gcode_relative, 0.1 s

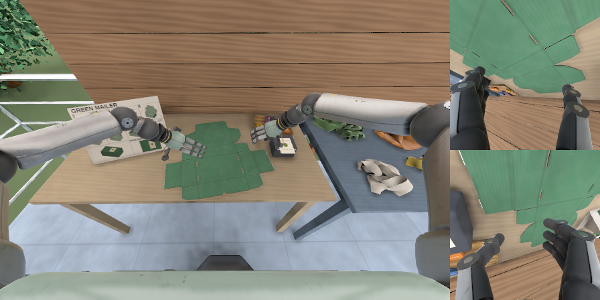R 690 -182 911, 28 44 -85, -30 89 36, 67, tips 0 -46 145, 23 39 146, 0 39 146, -23 39 146. L 624 165 922, 37 -46 -81, 59 79 -19, 126, tips 0 76 145, 23 -74 147, 0 -74 147, -23 -74 147. Base. Head 0 49. Camera 134 0 1461, 66 0 -75, 0 -100 0

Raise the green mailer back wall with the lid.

T1 G91 G1 X8.3 Y8.7 Z-12.6 A1.5 B-1.4 C0.9 S66.0
T1 M100 (thumb) 0.0 4.6 -0.1
T2 G91 G1 X7.1 Y10.8 Z-9.4 A-2.4 B2.2 C7.2 S126.1
